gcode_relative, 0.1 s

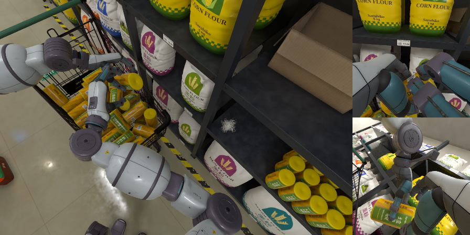R 625 141 1118, 82 -1 -57, 51 45 73, 81, tips 21 7 153, 30 108 155, 6 108 155. L 697 156 1064, -4 -58 -82, -99 11 -3, 51, tips 22 -22 153, 30 -93 154, 6 -94 154. Base. Camera 349 -226 1675, 42 19 -89, 44 -90 2

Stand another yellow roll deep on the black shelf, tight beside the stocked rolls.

T1 G91 G1 X6.8 Y-1.1 Z-3.3 A0.6 B0.9 C1.0 S76.6
T1 M100 (thumb) -0.1 3.9 0.0
T1 M100 (index) 0.0 -1.0 0.0
T2 G91 G1 X0.0 Y0.0 Z0.0 A0.0 B0.0 C0.0 S36.1
